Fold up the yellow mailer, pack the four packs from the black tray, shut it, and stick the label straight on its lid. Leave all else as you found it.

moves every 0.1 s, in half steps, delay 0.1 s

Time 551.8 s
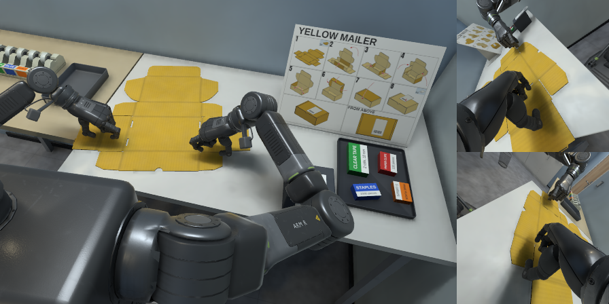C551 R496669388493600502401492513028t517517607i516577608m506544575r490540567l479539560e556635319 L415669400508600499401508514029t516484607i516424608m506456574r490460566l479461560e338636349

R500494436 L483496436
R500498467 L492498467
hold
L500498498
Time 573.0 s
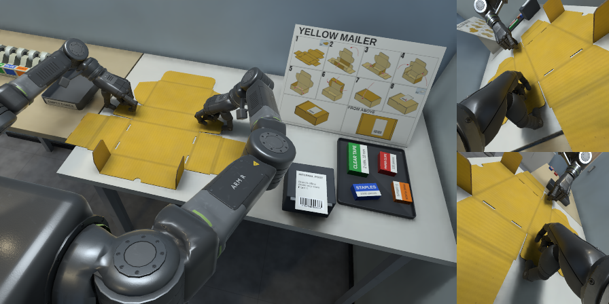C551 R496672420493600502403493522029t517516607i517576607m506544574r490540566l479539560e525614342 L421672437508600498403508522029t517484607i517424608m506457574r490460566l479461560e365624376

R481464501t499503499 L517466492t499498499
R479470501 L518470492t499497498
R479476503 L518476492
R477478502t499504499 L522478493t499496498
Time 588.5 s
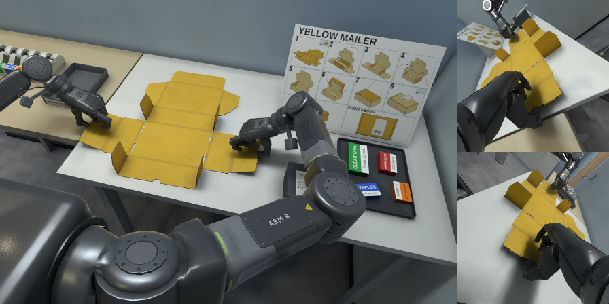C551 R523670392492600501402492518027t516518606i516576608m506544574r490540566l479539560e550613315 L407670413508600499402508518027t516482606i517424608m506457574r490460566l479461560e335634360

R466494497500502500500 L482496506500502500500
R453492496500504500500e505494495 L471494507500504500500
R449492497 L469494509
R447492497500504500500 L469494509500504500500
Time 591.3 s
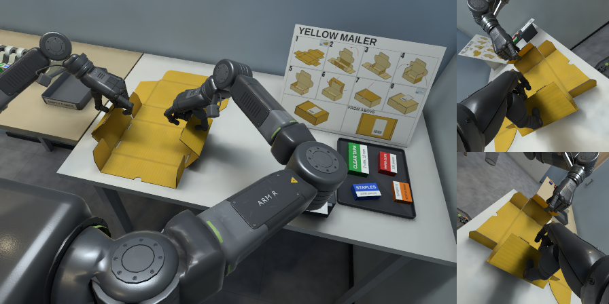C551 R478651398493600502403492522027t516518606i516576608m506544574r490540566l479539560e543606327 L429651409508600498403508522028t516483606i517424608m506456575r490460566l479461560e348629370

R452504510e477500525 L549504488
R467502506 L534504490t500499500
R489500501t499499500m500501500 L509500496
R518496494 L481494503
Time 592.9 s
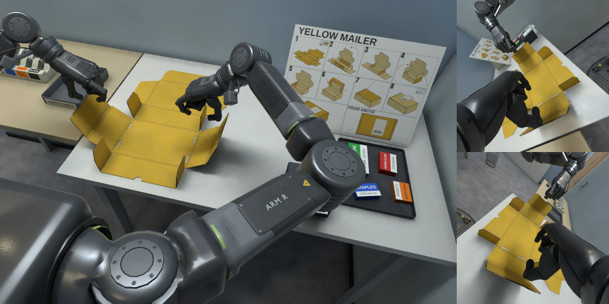C551 R486639396492600502403492522027t516517606i516576608m506543575r490540566l479539560e548601323 L413638407508600499403508522025t516481606i517425607m506457574r490460566l479461559e338624368

R376530524500500494500 L514516419500500506500i500501500m500500501r500500501l500500501
R382546519498500491500 L520528421502500509500t500497499i500504499m500500499r500500499l500500499
R390558517499500489500e433512561 L521536425502500509500t500498500i500504501m500500501r500500501l501500500
R417576512e443522545 L520546431500500508500t501498500i500501501
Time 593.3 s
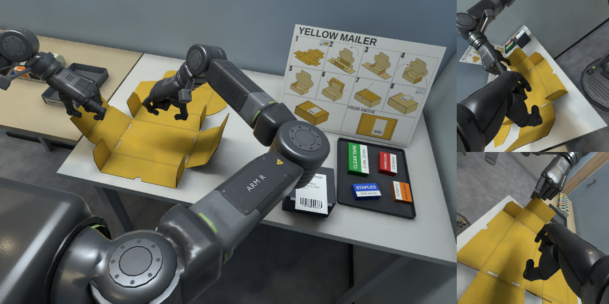C551 R463645401497600500403497522028t516517606i516576608m506544575r490540566l479539560e537602335 L416642392504600500402504522019t516477606i517429606m506456573r490460565l479461559e334627364

R444588508499500496500 L514554437500500506500t501498500i500501500m500500501r500500501
R473584501500500498500 L510552451t501500500i500502500l500500501
R490564499 L506540467
R500536498 L504522483t500496499i501506499m500500498r500500498l500500498
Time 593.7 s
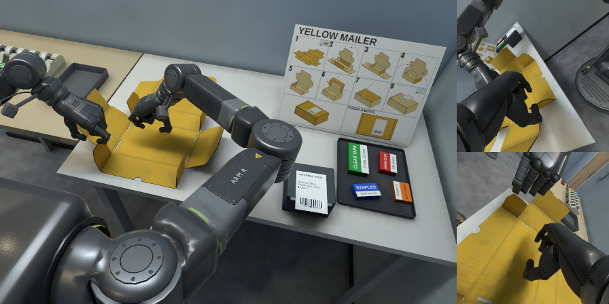C551 R453661402500600499402500522028t516517606i516576608m506544575r490540566l479539560e527607342 L419652382500600500402500522017t517476606i517431607m506456574r490460566l479461560e332632360

Lt500499500i500501500m500500501r499500500l500500499
Lt500495499i501504498m500500499r500500499l500500499
Lt500501501i500497501m500500501r500500501l500500501
hold
R502504499 L500504498t500501501i500500501
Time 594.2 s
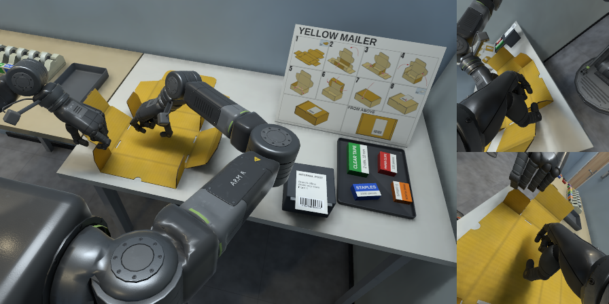C551 R453664402500600500402500522028t516517606i516576608m506544575r490540566l479539560e527610342 L419654380500600500402500522012t517472606i518435606m506456573r490460565l479461559e331633358

R502518499 L502516499t500498499i500504499m500500499r500500499l500500499
R503532497 L502528499t500496500i500504500m500500501r500500501l501500500
R503542497 L504536499t500494498i500504498m500500499r500500499l500500499
R502542499 L505534497t500499501i500501501m500500501r500500501l500500501
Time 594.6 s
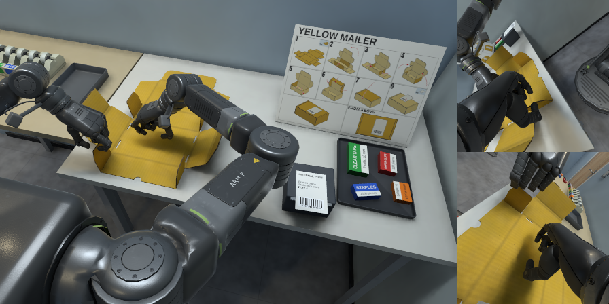C551 R453668402500600500402500522028t516517606i516576608m506544575r490540566l479539560e527612341 L419656380500600500402500522011t517472606i518436607m506457573r490460565l479461559e331634357

R502536499 L505528497t500501500i500502500
R500528498 L503522497t500499500i500503500m500500499r500500499l500500499
R502522499 L500516498t501496498i501505498m500500497r500500497l501499498
R500518498e498502501 L500510498t500499500i500501500m500500501r500500501l501500500
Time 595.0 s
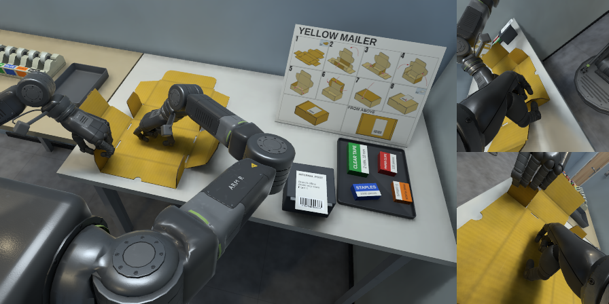C551 R453675402500600500402500522027t516517606i516576608m506544575r490540566l479539560e526616341 L420663380500600500402500522008t517470606i518438607m506457574r490460566l478461559e331637356

Re500500502 Lt500498500i500502500m500500501r500500501
Lt501493498i501506498m500500499r500499499l500500499
Lt501488495i502511495m500500497r500500497l500500497
Lm500500497r500500497l501500497
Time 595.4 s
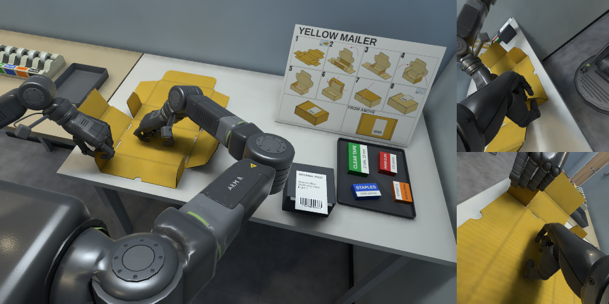C551 R453675403500600501402499522027t516518606i516576607m506544575r490540566l479539560e525615341 L420664380500600500402500522003t518467605i518441607m506457573r490460565l479461559e331637355

Ri499501501 Lt502487494i502508496m500500497r500500497l501499498
Rt500500501 Lt502487493r500500497l501499498
Lt502484492i501508497m500500497l500500498
L505494505t501483491i500509496m500500497r500500497l500500498
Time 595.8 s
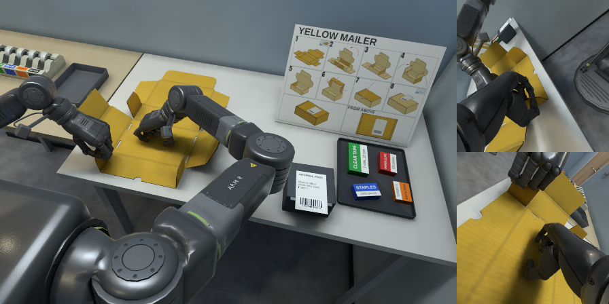C551 R453675403500600501402500522027t516518606i516576607m506544575r490540566l479539560e526615341 L419664380500600500402500522000t518464605i521449603m506455572r490460561l479460555e331637355

L510486517m500500497l500500498
L513480530t502483490i501509494m500500497r500499497l500499498
Rt500499501 L513478538m500500497l500499498
R501516496498500500500i499501502 L512482542m500500497
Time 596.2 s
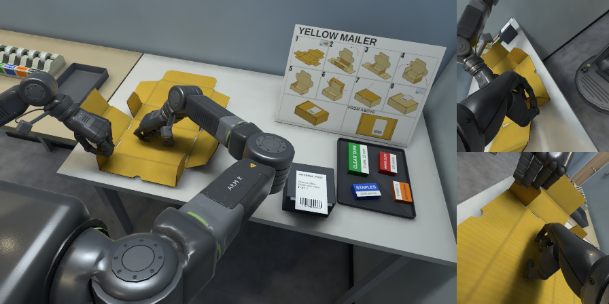C551 R453675403500600501402500522027t516518606i516576607m506544575r490540566l479539560e525615341 L421662382500600500402500522000t518463606i520449605m506454568r490460558l479460553e333637357

L511484546i502511493m500500497r499499499l500499499
Rt501498501 L512488549t501483490i502513492
L512496549
L512504549i503513491m500501498r500498499
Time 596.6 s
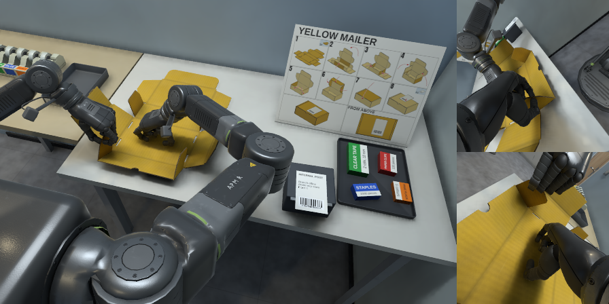C551 R453675403500600501403499523027t515518606i516576607m506544575r490540566l479539560e525615341 L423659390500600500402500522000t519463606i520448606m506454565r490459557l478459551e337635361

L510514548
Rt502498500 L511520546
Ri499502502 L510528544
L509534537t502484492i503514490
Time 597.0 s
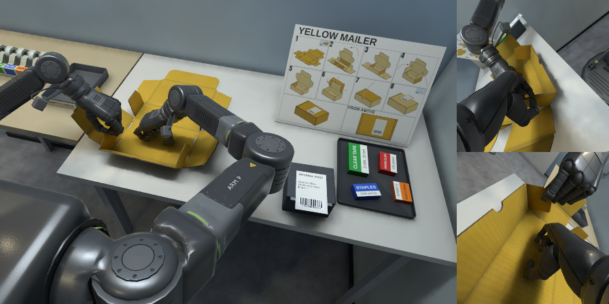C551 R453675403499600501403499523027t515518606i516576607m506544575r490540566l479539560e525615341 L425659398500600500402500522000t517462605i519448607m506455563r490457556l478458551e342634364

Rt503498500 L508536533
L506532524
R504516493 Li503515489
L500514502t502492497i501508495
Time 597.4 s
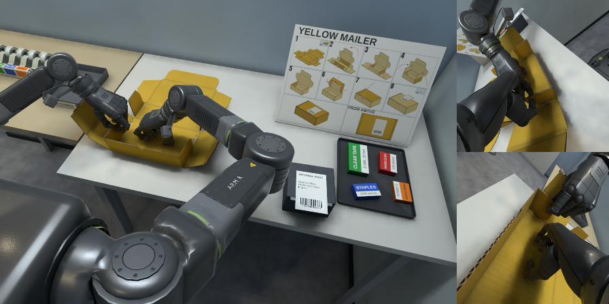C551 R453675403499600501403499522027t515518606i516576607m506544575r490540566l479539560e525615341 L426664405501600500402501522000t515462605i520448607m506455563r490457556l478458551e346634366

Ri499503502 L499510498t501500500i500501500
Rt503498501 Lt500501500i499499500
Rt504498501 Lt500503500i497498500
Lt500503500i499497500
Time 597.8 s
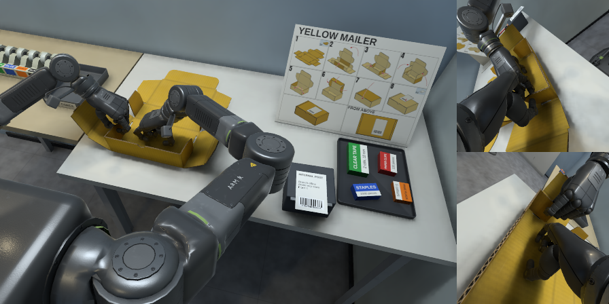C551 R453675403499600501402499522027t515518606i516576607m506544575r490540566l479539560e525615341 L426665405500600500402500522000t516462605i521448607m506455563r490457556l478458551e347635366

Lt500504501i499497500
Lt501506502i499493501m500500502r500502504l500501501
Lt501503501m500501509r500501503l500502505
Li499495501m500501508r500502507l500501504
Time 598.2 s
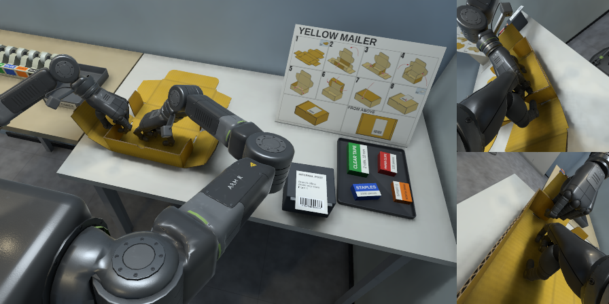C551 R453675403499600501402499522027t516518607i516576607m506544575r490540566l479539560e525615341 L426665405500600500402500522002t516467606i519444607m506455562r490457557l478459551e346635366

Lt501499500m500501513l500501503
L499504506502500500500t501501500i500498500m500499510r500500504l500500502
Rt504497500 L503504521508500500500i500498500m500498510r500500502
Ri499503503 L507500545517500496500t500503500i499497500m499498509r500500502l501500502
